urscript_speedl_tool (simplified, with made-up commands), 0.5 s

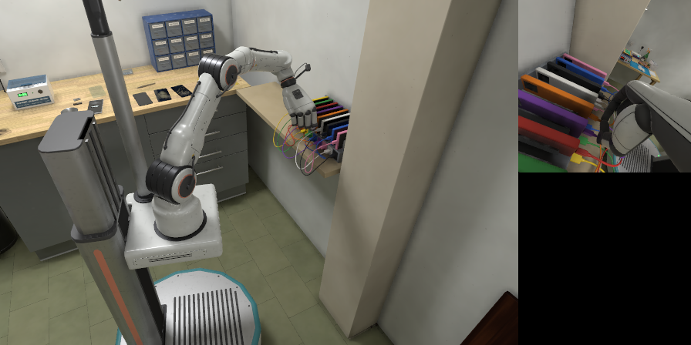R 198 746 1254, 19 98 5, 38 -2 -92, 0, tips 24 58 155, 27 74 158, 9 63 90, -14 58 81, -31 59 73. Base. Camera 1728, -1 61 79, 100 1 0

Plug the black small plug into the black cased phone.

speedl(in_tool([0.002, 0.002, -0.004, 0.00, 0.00, 0.00]), a=5)
rq_move(255)
set_thumb([0.000, 0.000, 0.000])
set_index([0.000, 0.000, 0.000])
set_middle([0.000, 0.003, -0.001])
set_ring([-0.001, 0.005, -0.002])
set_little([0.000, 0.000, 0.000])
set_base([0.000, 0.000, 0.000])
